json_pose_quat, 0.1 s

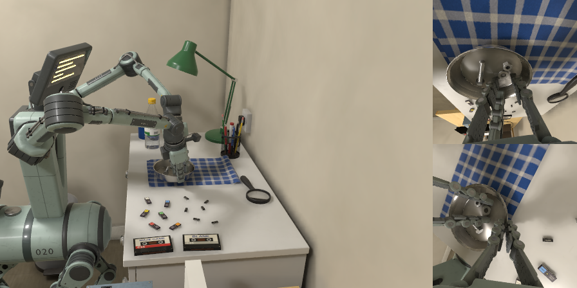R 542 -188 40, 15 39 -91, 24 -91 -35, 4. L 551 -125 42, 12 -41 -90, 97 26 1, 31. Camera 417 -1418 641, 18 91 -36, 98 -18 5
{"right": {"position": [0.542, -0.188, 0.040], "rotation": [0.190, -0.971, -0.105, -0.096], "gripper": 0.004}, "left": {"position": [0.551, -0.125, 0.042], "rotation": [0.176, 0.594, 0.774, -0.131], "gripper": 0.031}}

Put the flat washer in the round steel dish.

{"right": {"position": [0.542, -0.188, 0.042], "rotation": [0.197, -0.970, -0.103, -0.096], "gripper": 0.000}, "left": {"position": [0.549, -0.123, 0.047], "rotation": [0.175, 0.595, 0.774, -0.129]}}
